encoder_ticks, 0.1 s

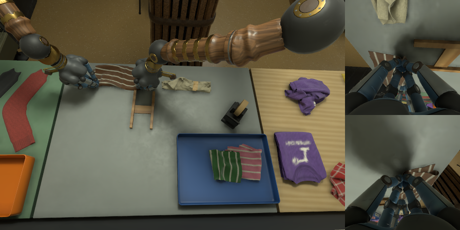R joints 87 91 -138 117 93 -42 -116, 358 -429 29, -9 35 -93, -70 64 32, 0, tips 0 -9 180, 11 1 182, 1 9 183, -9 0 183. L joints -4 87 -131 110 60 -34 -8, 359 -210 29, -10 -34 -94, 71 64 -30, 0, tips 0 9 181, 13 -1 182, 1 -7 183, -9 0 184. Torso joints 428. Base. Camera 824 -112 800, -37 7 -93, 1 100 7
3037,3085,478,3383,3110,1566,724,0,0,-9,180,11,1,182,1,9,183,-9,0,183,2007,3034,556,3301,2727,1663,1963,0,0,9,181,13,-1,182,1,-7,183,-9,0,184,428,0,0,2048

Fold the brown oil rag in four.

3037,3086,479,3385,3109,1565,726,0,0,13,164,-25,0,156,0,-27,159,28,0,157,2007,3034,556,3302,2727,1663,1963,0,0,-20,161,-29,0,151,0,37,152,36,0,152,428,0,0,2048
